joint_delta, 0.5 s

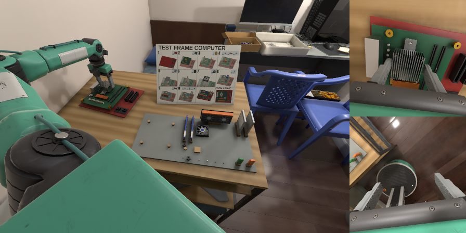R joints 113 56 -91 124 -69 98 -111, 442 -235 284, 0 0 -100, 0 -100 0, 110. L joints 59 91 -71 69 94 -79 -1, 416 809 67, 0 0 -100, 36 -93 0, 66. Torso joints 603. Base. Head 40 47. Camera 115 53 574, 52 44 -73, 64 -77 0

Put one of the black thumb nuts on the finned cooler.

L510505515504492477501500 B500500500
